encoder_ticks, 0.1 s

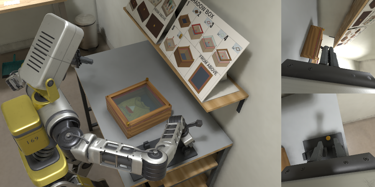R joints 98 55 -117 94 -109 54 -122, 549 -321 869, 42 -7 -91, -17 -99 0, 33. L joints -27 46 34 101 -43 65 7, 381 371 964, 64 -77 -3, 2 -3 100, 4. Torso joints 388. Base. Camera -44 -795 1945, 39 58 -72, 83 -55 0
3161,2672,720,3117,807,2662,658,33,1736,2569,2437,3197,1562,2784,2128,4,388,0,0,2048

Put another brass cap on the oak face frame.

3157,2670,720,3112,807,2659,657,33,1736,2569,2437,3197,1562,2784,2128,7,388,0,0,2048
